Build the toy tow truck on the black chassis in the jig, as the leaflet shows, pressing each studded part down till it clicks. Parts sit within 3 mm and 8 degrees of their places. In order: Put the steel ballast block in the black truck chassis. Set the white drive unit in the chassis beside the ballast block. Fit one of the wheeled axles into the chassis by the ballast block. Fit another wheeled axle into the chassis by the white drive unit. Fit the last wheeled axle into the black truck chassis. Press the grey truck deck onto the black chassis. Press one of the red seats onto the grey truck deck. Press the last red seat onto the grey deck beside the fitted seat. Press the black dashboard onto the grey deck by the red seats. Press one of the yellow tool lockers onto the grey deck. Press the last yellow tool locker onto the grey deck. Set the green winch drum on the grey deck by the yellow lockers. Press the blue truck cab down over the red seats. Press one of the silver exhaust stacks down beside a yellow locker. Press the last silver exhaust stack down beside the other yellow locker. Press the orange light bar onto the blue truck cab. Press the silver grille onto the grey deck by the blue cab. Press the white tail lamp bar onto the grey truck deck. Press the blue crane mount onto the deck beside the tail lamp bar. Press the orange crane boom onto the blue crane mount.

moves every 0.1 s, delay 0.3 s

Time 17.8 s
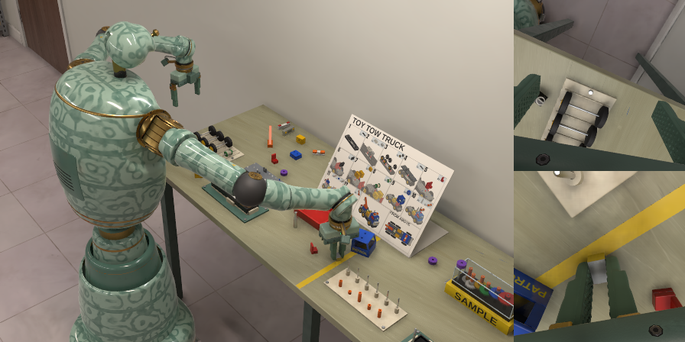C535 R558847628501600500405501469015e492766608 L430813811500600500564500577110e359756826

R499490500500499500500
R497478501500498500500
R490465507500497500500
R481460516500496500500
R472465525500495501500
R464474531500495501500
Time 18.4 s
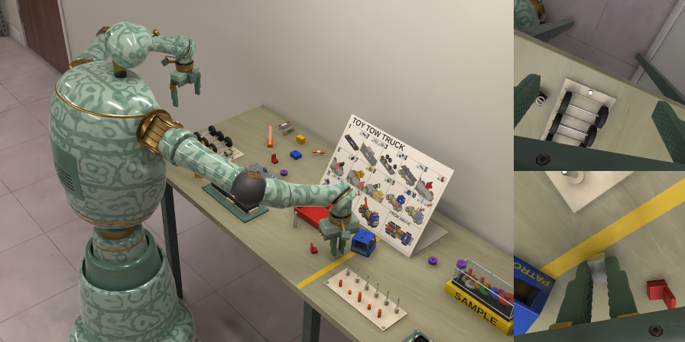C535 R557841629501600500406501467015e491764606 L430813811500600500564500577110e359756826

R460483536500495501500
R457489538500495501500
R456494538500495501500
R456497538500495501500
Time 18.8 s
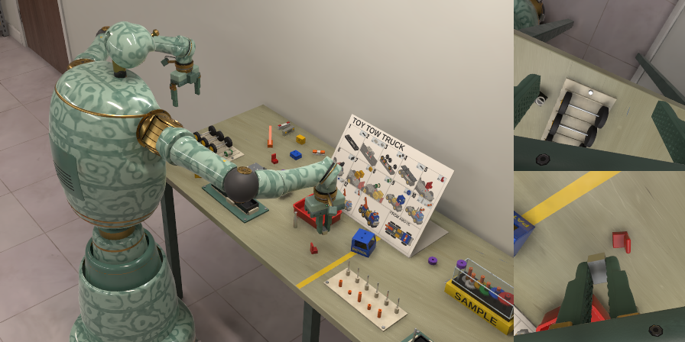C535 R545828640501600500408501461015e487756600 L430813811500600500564500577110e359756826

R457499538501496501500
R456499539501496501500
R456498539500495501500
R457498539500495500500
